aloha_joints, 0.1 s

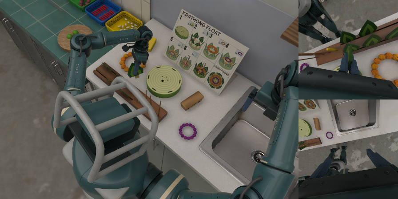R joints -12 146 39 72 -37 115 -159, 371 -305 1456, 0 0 -100, 0 -100 0, 110. L joints 101 46 -111 75 -63 102 -9, 453 307 1064, -46 -7 -88, 51 80 -33, 5. Torso joints 490. Base. Camera -86 -271 2109, 38 34 -86, 66 -75 0
[1.756, 0.796, -1.939, 1.311, -1.102, 1.781, -0.156, 0.05, -0.208, 2.556, 0.683, 1.255, -0.654, 2.010, -2.770, 1.00, 0.490, 0.000, 0.000, 0.000]

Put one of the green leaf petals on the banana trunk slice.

[1.744, 0.649, -1.940, 1.289, -1.233, 1.808, -0.374, 0.00, -0.208, 2.556, 0.683, 1.254, -0.653, 2.010, -2.771, 1.00, 0.490, 0.000, 0.000, 0.000]
